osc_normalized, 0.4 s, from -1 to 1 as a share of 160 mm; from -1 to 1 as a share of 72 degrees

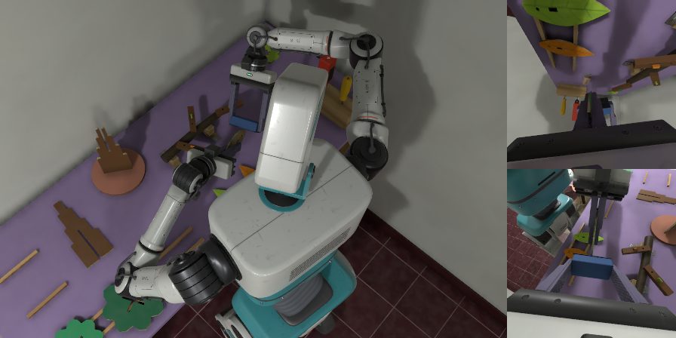R 424 -171 166, -39 46 -80, 88 44 -18, 89. L 382 -99 153, 29 -79 -54, 88 45 -17, 3. Base. Camera -269 353 1422, 38 -31 -87, -60 -80 2

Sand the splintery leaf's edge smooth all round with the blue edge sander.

[0.003, -0.002, 0.020, 0.002, 0.003, -0.005, -0.23, 0.003, -0.003, 0.001, -0.005, -0.004, 0.003, 0.99, 0.000, 0.000, 0.000]
